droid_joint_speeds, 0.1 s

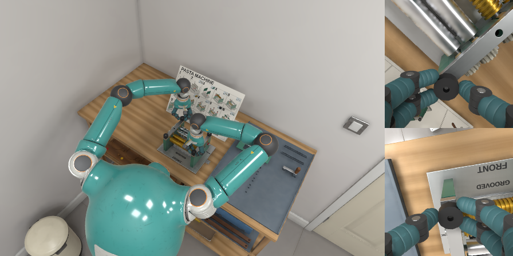R joints 114 64 -88 125 -74 78 -165, 361 -125 148, 0 0 -100, 40 92 0, 18, tips 0 -18 146, 12 16 147, -12 17 147. L joints 120 28 -102 61 -60 78 167, 555 2 148, 1 0 -100, -43 90 -1, 18, tips 0 18 146, 12 -18 147, -12 -18 147. Torso joints 470. Base. Camera -371 -264 1249, 62 13 -78, 29 -96 6

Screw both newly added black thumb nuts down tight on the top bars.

[0.10, -0.03, -0.13, -0.01, 0.03, -0.08, 1.70, 0.98, 0.000, 0.023, -0.022, 0.000, -0.013, -0.017, 0.000, -0.051, -0.009, -0.14, 0.00, 0.22, -0.07, -0.19, 0.11, -1.80, 0.98, 0.000, -0.030, -0.018, 0.000, 0.016, -0.008, 0.000, 0.019, -0.012, 0.003, 0.000, 0.000, 0.00]
